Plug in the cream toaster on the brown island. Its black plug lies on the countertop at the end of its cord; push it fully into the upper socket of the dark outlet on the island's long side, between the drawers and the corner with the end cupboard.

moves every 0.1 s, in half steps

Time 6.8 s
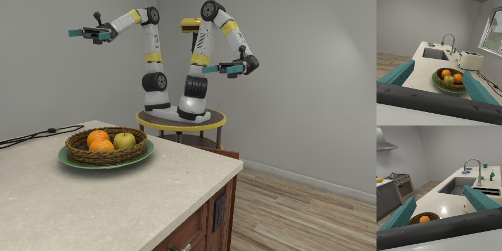C516 R396482507497513401400493503110e438443647 L527512496433507426426505567110e531444591

R500498502 L500498502
R497504503502502500500 L494500501502502501500
R490514502508504498493 L484502500505502503493
R482530502515506494500 L468508496510504506500
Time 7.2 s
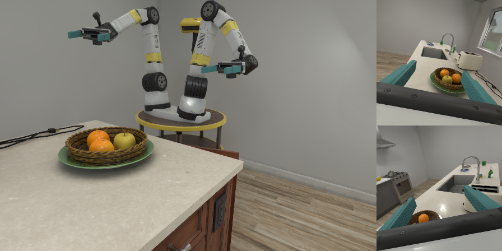C516 R394484507495517402400494504110e438443647 L525512496433508427427502568103e531444592

R474546502522508490487 L451512492517508510494
R467560502528512489500 L436514489522512513500
R463566501530514488494 L425516488526512514494
R464564503532514488500 L423516488526512514500
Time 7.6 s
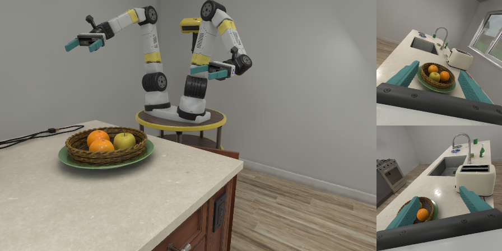C516 R387498506489537408401501512091e435443643 L510516492426513435433483573091e531444591

R464564503532514488500 L425516488524512515500
R464562503530514488494 L427516489524512515493
R464562505530514488500 L427514489524512513500
R465562507530514488494 L427514489524514513494
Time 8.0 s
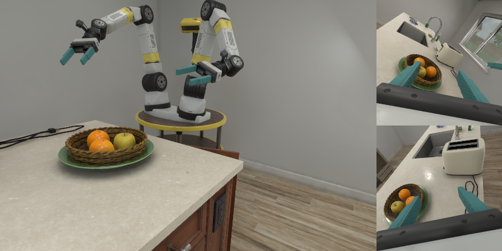C516 R380509506485556418403505522085e431443635 L496519490419516443442465573084e531444585

R465564507532514488500 L425516488526514514500
R462568505534514487494 L422516486527512516494
R461568508534516487500 L421516489527512516500
R461566510534516487495 L421514489527514516494
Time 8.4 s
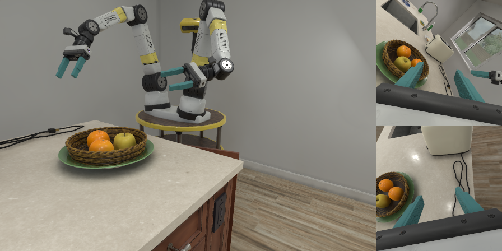C516 R372524507484575436406508533073e424445624 L479523487412517455454445569072e528444573

R463564509532516488500 L420514487527514516500
R463564507532516488494 L420514487526512514493
R465564507534514487500e482528410 L423514488526512514500
R465564507534514487494e493534397 L423514488527514516494
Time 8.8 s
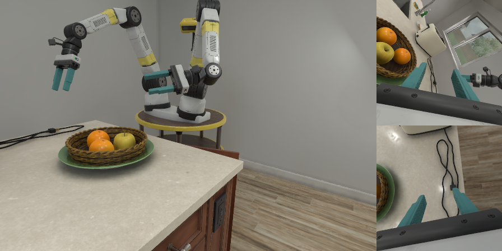C516 R363538508486590459411507546062e418450608 L461526483407515468468427560059e522447560

R468562506532514488500e496540394 L422514486527514516500
R467562508532514488494e493550395 L422512486527512516494
R471562507532514488500e491560395 L421512489527512516500
R477564506529512491493e492564401 L425512490526512514495
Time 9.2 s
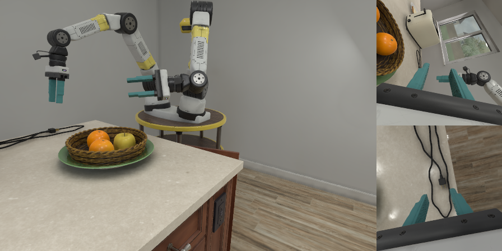C516 R356554509492599486418502557043e417460586 L441530479402508481485411544042e514452545

R484572502515508494500e500554424 L432510490524512513500
R488572501504502499497e505540445 L442508492519510512500
R494556501e509530461 L459506494513506509500
R499536502e507522471 L475504498508504506500
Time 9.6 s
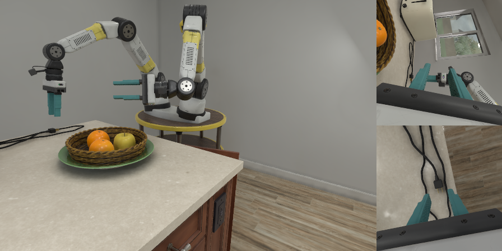C516 R354567509494599491419500559040e418469573 L431532477401503488494406533042e507458536

R500516502
L499498502500500500497
L501498504500500500497
hold
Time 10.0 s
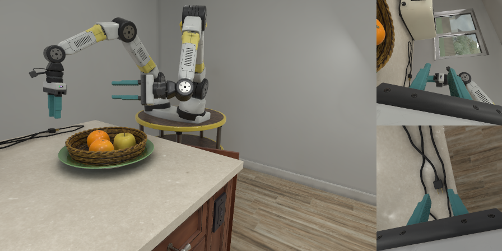C516 R354569509493599491419500558040e419469572 L429532477401501489495405531039e507459535

hold
L500498502
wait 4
R501498504 L501496504
hold
hold
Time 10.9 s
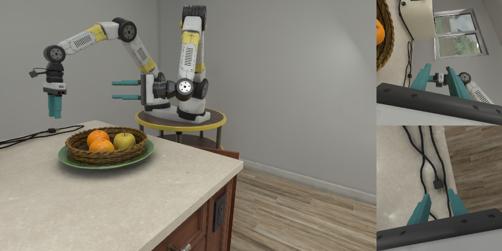C516 R354569509493599491419500558040e419469572 L430532477401501489495405531039e507459535

hold
R500510502500500500497
R498524500500500500494
R498538499500498500500
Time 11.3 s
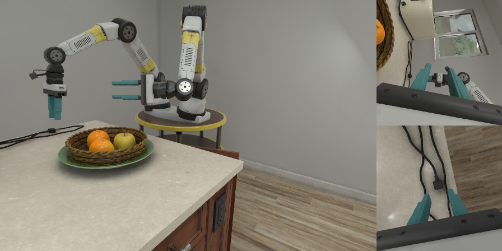C516 R353572509493599491419500558040e418470571 L430532477401501489495405531039e507459535

R498548499500496500493
R498542499
R498532500
R500524500500500500500 L501498504
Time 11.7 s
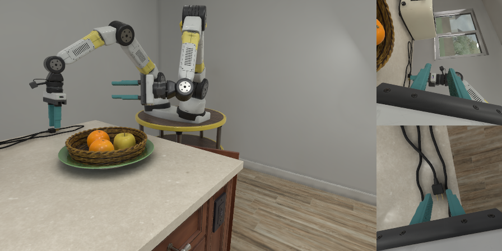C516 R353580508494599491418500557033e416474568 L429532477401501489495405531039e507459535

R500518500
R500510502
hold
hold
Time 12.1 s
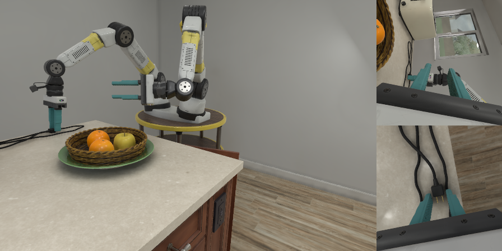C516 R353583508494599491418500557033e416475567 L430532477401501489495405531039e507459535

R500498502500500500467
hold
hold
hold
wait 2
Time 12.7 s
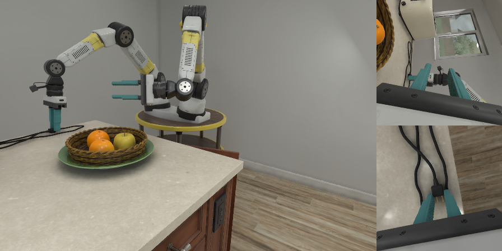C516 R353583508494599491418500557024e416475567 L430532477401501489495405531039e507459535

hold
hold
R506486499498496500500
R515472494496492501500
R533452490494484501500
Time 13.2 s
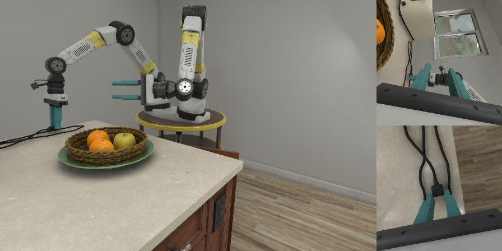C516 R355580507494599489415500553024e417474569 L430532477401501489495405531039e507459535

R547436482490478502500
R560428477488476501500
R570430474488474501500
R577436471488474503500
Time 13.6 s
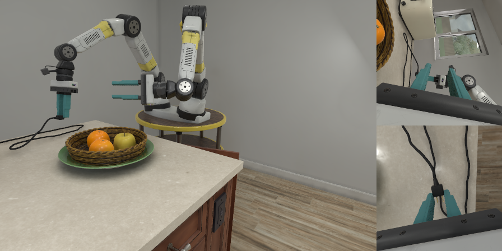C516 R369565501495598479407503536024e423464577 L430532477401501489495405531039e507459535

R584440467488472503500
R586442466488472503500
R586444466488474501500
R589444468488474501500
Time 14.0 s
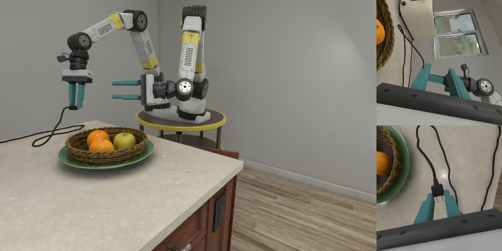C516 R387553493498596471401503517024e430457584 L430532477401501489495405531039e507459535

R587444468488472503500
R589444468488472503500
R586444466488472501500
R581448470488474501500
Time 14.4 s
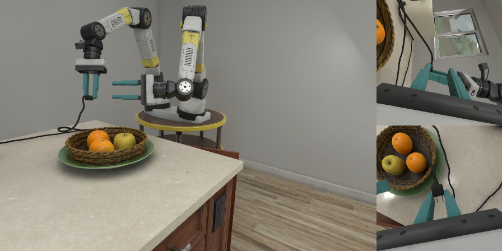C516 R406541486503593463400501495024e435453590 L430532477401501489495405531039e507459535

R572452474488478501500
R555464482492484500500
R536476489496490501500
R517488496498494500500
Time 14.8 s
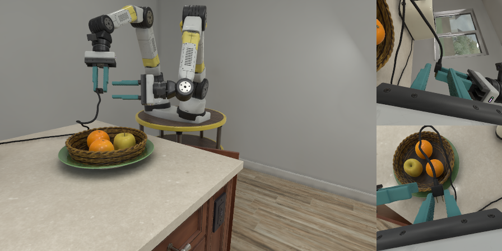C516 R417534482506591459401500485024e438452592 L430532477401501489495405531039e507459535

hold
R499498502498500499500
hold
hold
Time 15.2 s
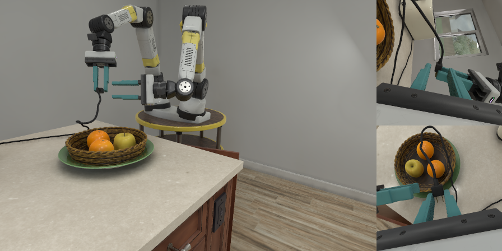C516 R417534481507591458401500484024e438451592 L430532477401501489495405531039e507459535

hold
L490498502498500499500
L480498501496500499494
L467496500496502499500
L460498497495502497500
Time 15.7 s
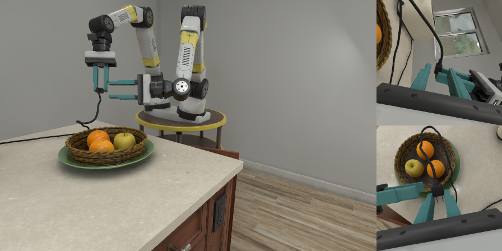C516 R417534481507591458401500484024e438451592 L426532477401502490495406533039e505459534

L460498497
L463498499
L469500499
L477500499
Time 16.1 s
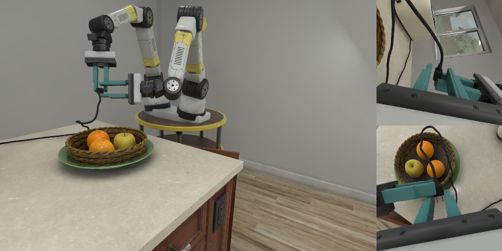C516 R417534481507591458401500484024e438451592 L418532476401503490494406535033e502460534

L488498501
hold
hold
L501498504500500500467
hold
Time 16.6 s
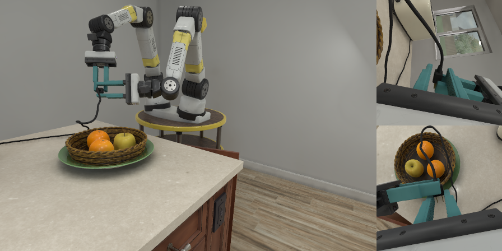C516 R417534482507591458401500484024e438451592 L416532476401503490494406535033e501460534

hold
hold
hold
hold
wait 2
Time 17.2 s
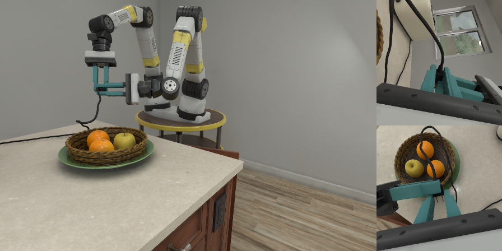C516 R417534482507591458401500484024e438451593 L416532476401503490494406535017e501460534

R501500504500500500516
hold
hold
hold
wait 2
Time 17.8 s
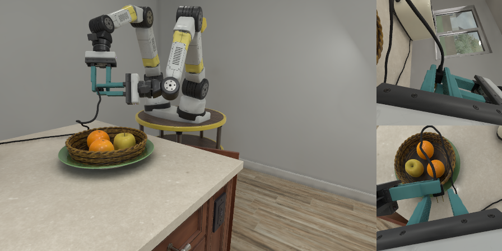C516 R417534482507591458401500484040e438451593 L416532476401503490494406534017e501460534

R499492504
R499480511
R494464524
R487446538
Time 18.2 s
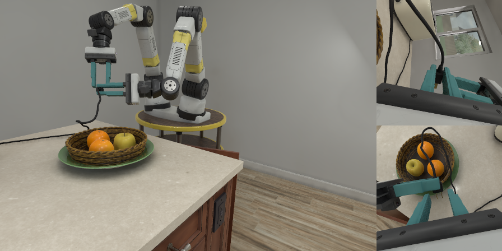C516 R416529485507591458401500484040e437450595 L416532476401503490494406534017e501460534

R477442555500500500503 L505498497498498500500
R466448570 L513494486500496500500
R455464577500500500504 L527488469502494501500
R452478574 L545482448503490503500
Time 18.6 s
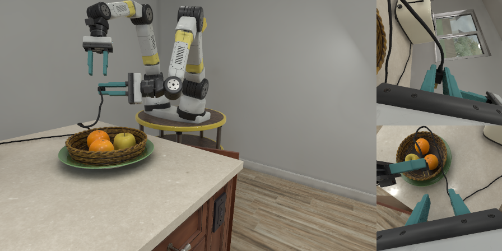C516 R408519499507590458401500484044e435446609 L420530470401502487494406533017e502460533

R460490561 L559480430503486503500
R474494544 L565478422505484505500
R486496526 L569476419505484505500
R493498512 L571476419505484505500
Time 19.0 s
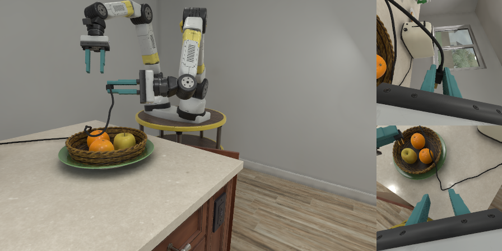C516 R403518507507590458401500484044e433444616 L434526453403500476493405529017e507462530

L573478422505484505500
L576478426505482505500e513512485
L582478430505482505500
L586480438505484503500
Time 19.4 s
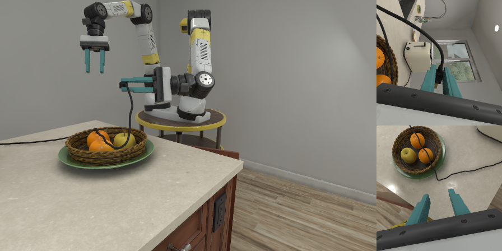C516 R403518507507591458401500484044e433445616 L452521436407498464493403523017e511464527

L591484444507484502500
L597488451507482504500
L599490459505482505500
L603490466505482505500
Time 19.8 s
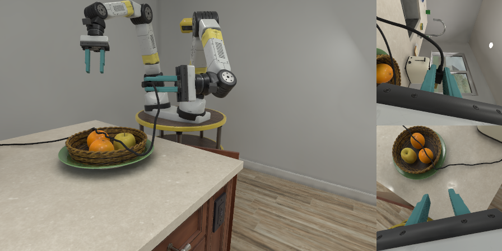C516 R403518507507591458401500484044e433445616 L473519426412498453493402517017e518466526

L604492472505484505500e523510492
L606494478505484503500
L604496478505484503500
L606494480505484505500
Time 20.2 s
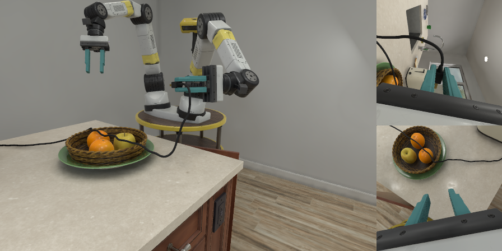C516 R403518507507591458401500484044e433445616 L493519421417498444494401513017e524467525

L609494481505484505500
L608494479505484503500
L606496480505484503500
L604496480505484503500e526520487
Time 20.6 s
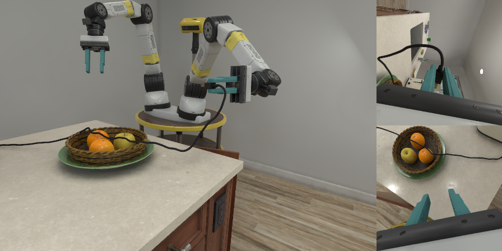C516 R403518507507591458401500484044e433445616 L520518415425498434496400507017e531470523

L607496482505482505500e525522486
L607502482505482505500
L605516484505480505500
L602534487505478505500
